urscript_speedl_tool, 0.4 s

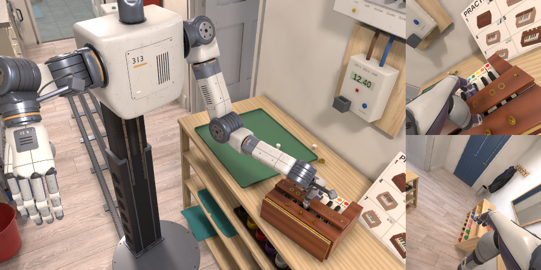R -281 479 439, 0 100 0, 37 0 -93, 96, tips 15 -12 123, 21 106 124, 4 106 125, -13 107 122, -28 104 102. L 391 921 805, 0 100 1, -73 1 -69, 43, tips 15 -16 124, 24 -74 125, 6 -74 126, -10 -42 56, -22 -42 51. Base. Camera 1056, 0 61 79, 100 0 0

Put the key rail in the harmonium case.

speedl(in_tool([0.000, 0.000, 0.000, 0.00, 0.00, 0.00]), a=5) # right
rq_move(0) # right
set_thumb([0.000, 0.000, 0.000]) # right
set_index([0.000, 0.000, 0.000]) # right
set_middle([0.000, 0.000, 0.000]) # right
set_ring([0.000, 0.000, 0.000]) # right
set_little([0.000, 0.000, 0.000]) # right
speedl(in_tool([0.000, 0.000, 0.020, 0.00, 0.00, 0.00]), a=5) # left
rq_move(180) # left
set_thumb([0.000, 0.000, 0.000]) # left
set_index([0.000, 0.000, 0.000]) # left
set_middle([0.000, 0.000, 0.000]) # left
set_ring([0.000, 0.000, 0.000]) # left
set_little([0.000, 0.000, 0.000]) # left
set_base([0.000, 0.000, 0.000])
